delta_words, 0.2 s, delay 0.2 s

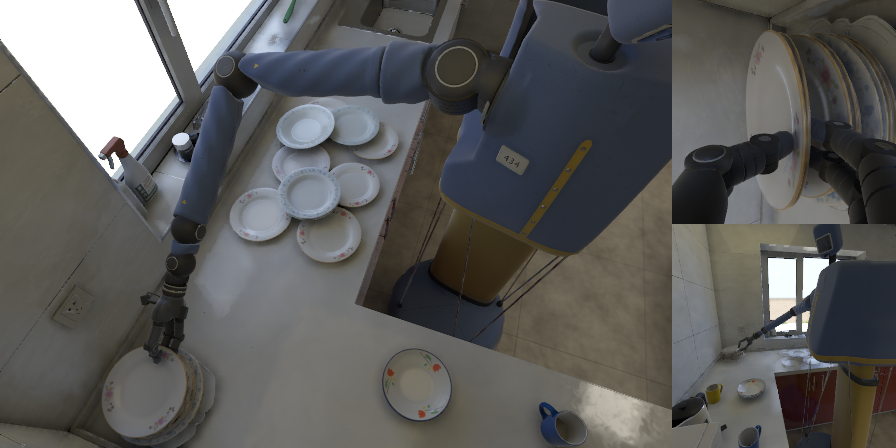R -503 1121 258, -26 51 -82, 16 86 49, 4, tips 0 -1 171, 15 25 178, -15 26 178. Base. Camera 1253, -2 86 51, 100 2 0

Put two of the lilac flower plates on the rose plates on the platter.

R down 11 near 1 tipaway 15 tipright 5 close 4t500517489i500478492m500477492 B500500500
